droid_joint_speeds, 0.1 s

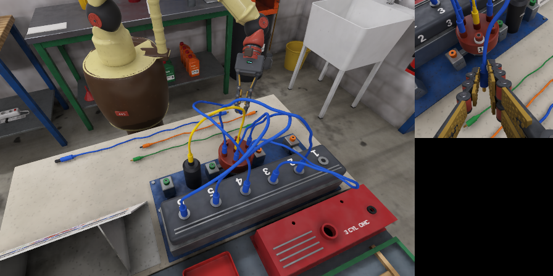R joints -76 11 58 64 -55 61 -55, 376 537 151, 70 -17 -69, -25 -97 -1, 13. Torso joints 253. Base. Camera 949 444 659, -65 -3 -76, -2 100 -2

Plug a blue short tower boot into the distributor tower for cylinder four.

[0.02, -0.38, 0.42, 0.33, -1.17, 0.06, 0.57, 1.00, 0.000, 0.000, 0.000, 0.00]
